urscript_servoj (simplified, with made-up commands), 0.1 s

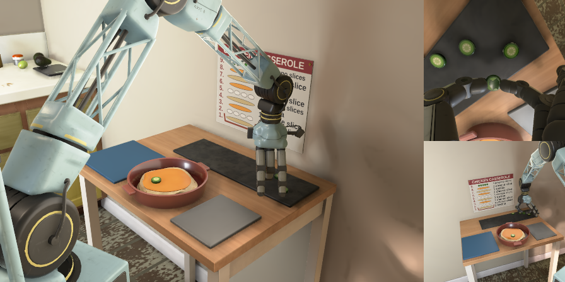R joints 1 40 -17 93 15 50 126, 765 -158 913, 1 1 -100, -87 -50 -1, 20, tips 0 -24 158, 30 114 166, 0 19 161, -30 114 165. Torso joints 458. Base. Camera -273 -534 1496, 80 44 -40, 49 -87 2
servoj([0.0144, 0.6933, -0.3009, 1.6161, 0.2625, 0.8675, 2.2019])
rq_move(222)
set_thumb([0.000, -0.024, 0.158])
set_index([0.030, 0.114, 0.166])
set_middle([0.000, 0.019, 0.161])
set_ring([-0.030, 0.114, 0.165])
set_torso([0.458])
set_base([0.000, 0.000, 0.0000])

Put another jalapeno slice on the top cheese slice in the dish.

servoj([-0.0608, 0.6354, -0.3164, 1.6898, 0.2490, 0.8607, 2.2596])
rq_move(246)
set_thumb([0.000, -0.023, 0.157])
set_middle([0.000, 0.016, 0.159])
set_ring([-0.030, 0.115, 0.165])
set_base([0.000, 0.000, -0.0001])
